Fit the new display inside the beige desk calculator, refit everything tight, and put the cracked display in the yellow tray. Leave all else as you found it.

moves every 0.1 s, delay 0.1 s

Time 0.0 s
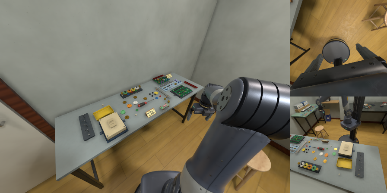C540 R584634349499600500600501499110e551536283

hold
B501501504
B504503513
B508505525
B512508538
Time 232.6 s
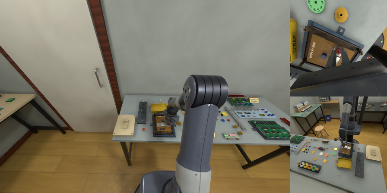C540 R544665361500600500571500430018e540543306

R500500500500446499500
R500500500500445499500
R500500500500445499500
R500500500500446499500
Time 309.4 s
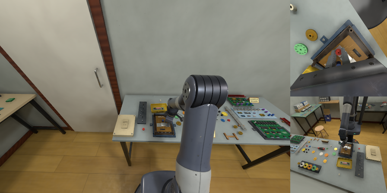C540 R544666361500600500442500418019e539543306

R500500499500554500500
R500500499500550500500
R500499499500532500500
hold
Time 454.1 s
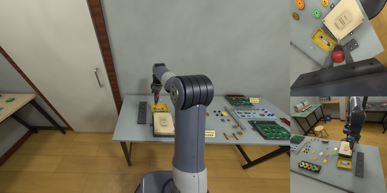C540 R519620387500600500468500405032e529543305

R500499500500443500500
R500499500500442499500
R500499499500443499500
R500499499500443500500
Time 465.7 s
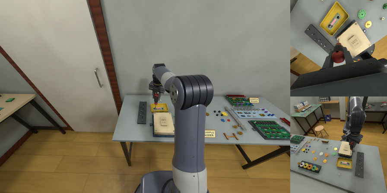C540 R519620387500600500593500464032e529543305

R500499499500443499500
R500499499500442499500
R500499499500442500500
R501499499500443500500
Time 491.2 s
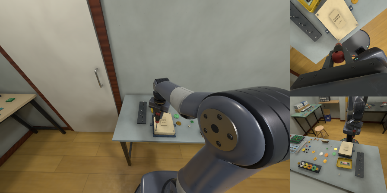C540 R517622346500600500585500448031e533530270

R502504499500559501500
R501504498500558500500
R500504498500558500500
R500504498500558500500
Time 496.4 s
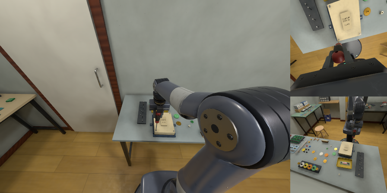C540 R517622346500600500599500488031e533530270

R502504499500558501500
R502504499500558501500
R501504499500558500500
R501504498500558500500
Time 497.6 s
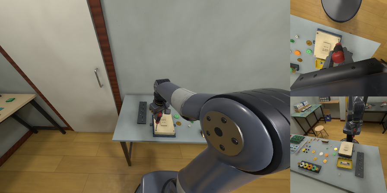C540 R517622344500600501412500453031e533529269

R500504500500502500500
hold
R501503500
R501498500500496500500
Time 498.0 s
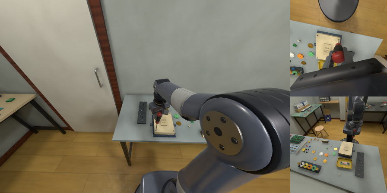C540 R517622345500600500410500456031e533530269

R501494500500490500500
R500493500500482500500
R501496500500474500500
R501499500500461500500
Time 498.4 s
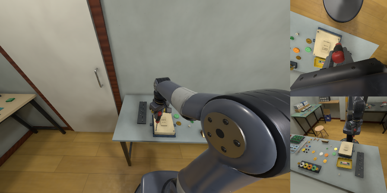C540 R517620345500600500421500438031e533529268

R501499501500449500500
R501499501500444500500
R501500501500443499500
R500500500500443499500
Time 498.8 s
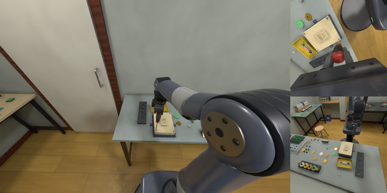C540 R518620345499600500486500401031e533529269

R500500500499443500500
R500499501499443500500
R500499501500443500500
R499499500500443500500
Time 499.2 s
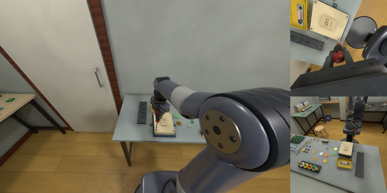C540 R517620345500600499567500425031e533530269

R499500500500443500500
R499500500500443500500
R500499499500442499500
R500499499500443499500
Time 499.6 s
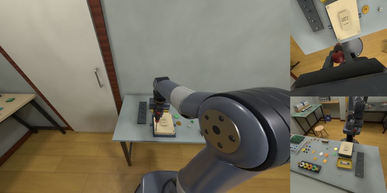C540 R517620345500600499600500503031e533530270

R500500499500443500500
R500500499500443500500
R500499499500442500500
R500499498500443500500
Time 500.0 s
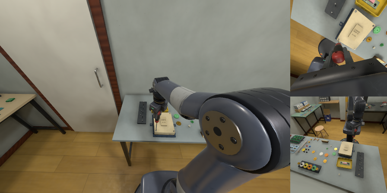C540 R516620345500600500562500579031e533530269

R501499498500443499500
R501500498500443499500
R501500499500446500500
R501501499500459500500
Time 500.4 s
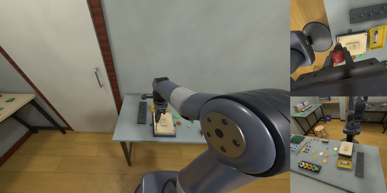C540 R516620345500600500480500598031e533529269

R501503499500475500500
R501506499
R501508500500505500500
R500505501500527500500
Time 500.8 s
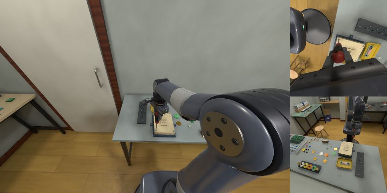C540 R517622344500600501451499587031e533529269

R500504501500547500500
R500504501500556500500
R501504501500557500500
R501504500500558501500
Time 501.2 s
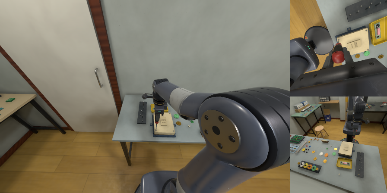C540 R516622345500600500518500598031e533530270

R501504500500558501500
R501504500500557500500
R501504501500558500500
R502504500500558501500
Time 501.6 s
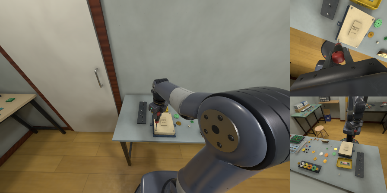C540 R517622345501600500587499550031e532530270

R502504500500557501500
R502504500500558501500
R502504500500559500500
R501504499500558500500
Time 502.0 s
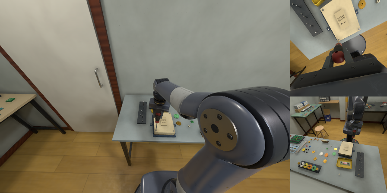C540 R517622346500600500594500466031e533530270

R501504499500558500500
R501503499500558501500
R502503499500558501500
R501503498501558501500
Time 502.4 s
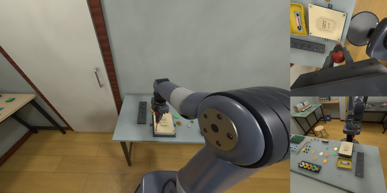C540 R518622345500600499535500407031e533530270

R501503498501558500500
R500503499500557500500
R500503499500557500500
R500503499500558500500
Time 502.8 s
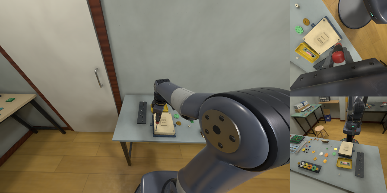C540 R518623345500600500452500412031e533530270

R500503499500554501500
R500503499500534500500
hold
hold
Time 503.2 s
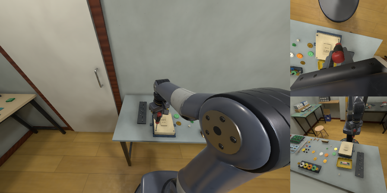C540 R517623345500600500410500456031e533530269

hold
R501498500500496500500
R501494500500490500500
R501493500500482500500
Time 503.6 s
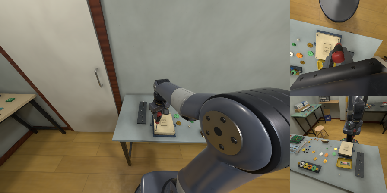C540 R517622344500600500412500452031e533530269

R501496500500473500500
R501499500500460500500
R501499500500450500500
R500499501500444500500
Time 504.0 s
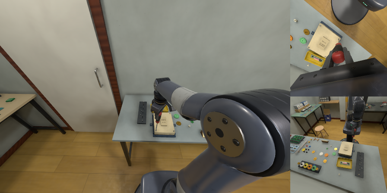C540 R518621345500600500446500416031e533529268

R500500501500443500500
R500500500500443499500
R501499500500443499500
R500499500500443500500
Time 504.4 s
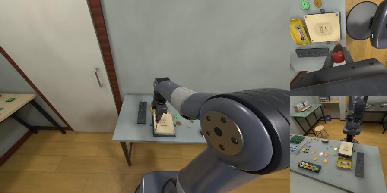C540 R517621345500600500529500404031e533529269

R500500501499443500500
R500500500499442499500
R500500500500443499500
R500499500500443500500
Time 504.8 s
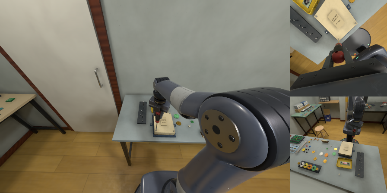C540 R517621345500600499592499461031e533530270

R500499500500443500500
R499499499500443500500
R499499499500442500500
R500500499500442499500
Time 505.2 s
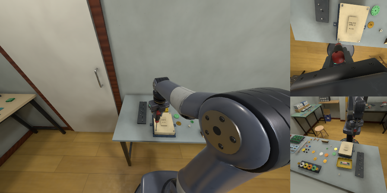C540 R517621345500600500589500545031e533530269

R501500499500443499500
R500499498500443500500
R500499498500443500500
R501500499500443499500
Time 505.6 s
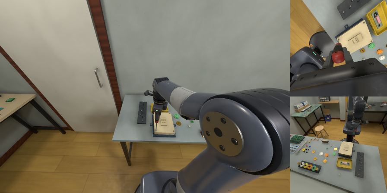C540 R516621345500600500523500597031e533529269

R501500499500445499500
R501501499500458500500
R501503499500474500500
R501506499500491500500
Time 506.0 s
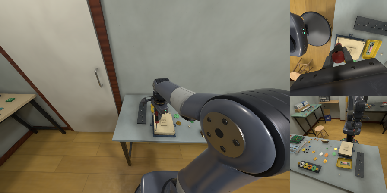C540 R517621345500600501454499589031e533529269

R500508500500505500500
R500505500500527500500
R500504501500547500500
R501504501500556501500
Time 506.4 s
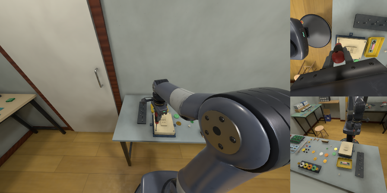C540 R516623345500600501476500597031e533530270

R501504501500558501500
R501504500500558501500
R501504500500558500500
R501504500500558500500
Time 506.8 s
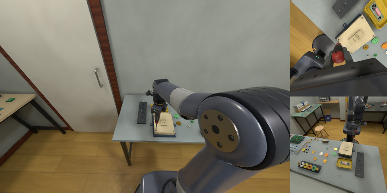C540 R517623345500600500557500582031e533530270

R501504500500557501500
R502504500500558501500
R502504500500559501500
R501504500500558501500
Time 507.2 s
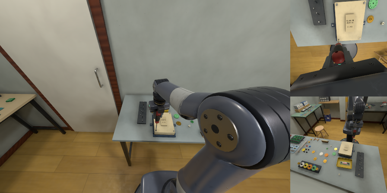C540 R517623345500600500600500509031e533530270

R501504500500557500500
R501504499500557501500
R502504499500558501500
R501504499500558501500
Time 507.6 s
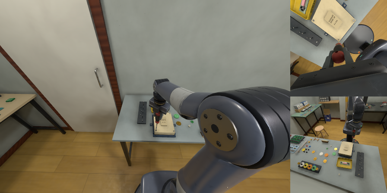C540 R517623345500600500572500431031e533530270

R501504499500559501500
R501504499500558501500
R501504499500557501500
R500504499500558500500
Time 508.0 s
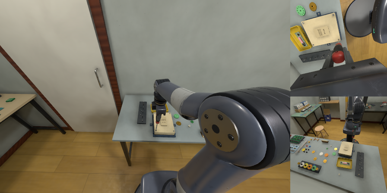C540 R518623345499600500493500400031e533530270

R500504498500558500500
R500504498500558500500
R500504499500554500500
R500504499500534500500
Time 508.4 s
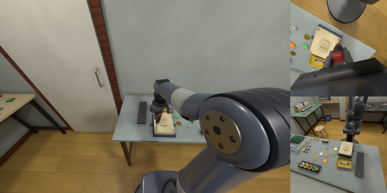C540 R517623345500600500420500440031e533530270

hold
hold
R500504500500501500500
hold
R501503500500500500500
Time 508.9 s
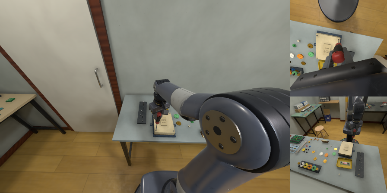C540 R517623345500600500410500457031e533530270

R501499500500495500500
R501494500500490500500
R500493500500482500500
R500496500500474500500
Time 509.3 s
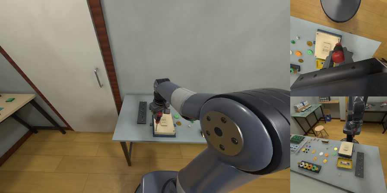C540 R517621344500600500415500447031e533529269

R501498500500461500500
R501499500500449500500
R501500500500444500500
R501500501500443499500
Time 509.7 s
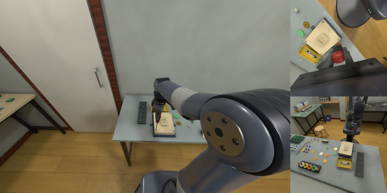C540 R517621345500600500465500406031e533529269

R501499501500443499500
R500499500500443500500
R500500500500442500500
R500500500500443500500
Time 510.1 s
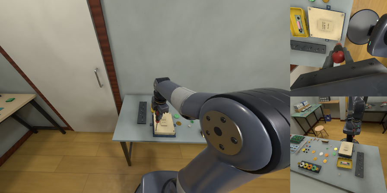C540 R517621345500600500549500413031e533530269

R500500500499443499500
R500499500500443499500
R499499500500442500500
R500499499500443500500
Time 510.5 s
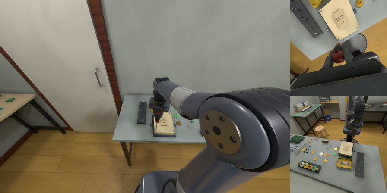C540 R517621345500600500598500481031e533530269

R500500499500443499500
R500500499500443499500
R500499499499443499500
R500499499499443500500
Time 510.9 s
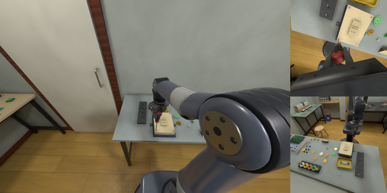C540 R517621345500600500577500563031e533530269

R500500499500443500500
R501500499500443500500
R501499499500443500500
R501500499500445500500
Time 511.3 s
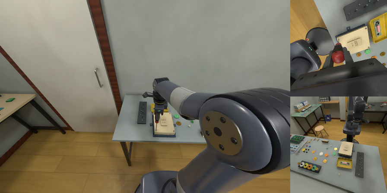C540 R517621345500600500502500600031e533530269

R501501499500458500500
R501503499500475500500
R500506499
R500508500501505500500
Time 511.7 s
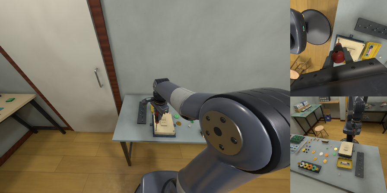C540 R517622345500600500451500587031e533530269

R500505500500527500500
R501504501500546500500
R501504501500555500500
R501504500500557500500
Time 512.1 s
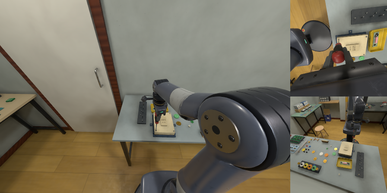C540 R517623345500600500495500600031e533530270

R501504500500557500500
R501504500500557500500
R501504500500558501500
R502504500500557501500
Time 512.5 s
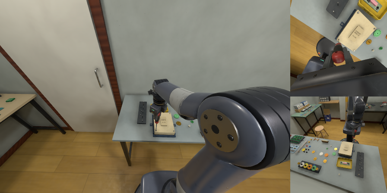C540 R517623345500600500573499569031e532530270

R502504500500557501500
R501504500500558501500
R501504500499558500500
R501504500499557501500
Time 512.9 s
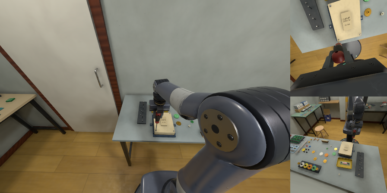C540 R517623345500600500600500490031e533530270

R502504499500557501500
R501504499500557501500
R501504499500557500500
R501504499500553500500
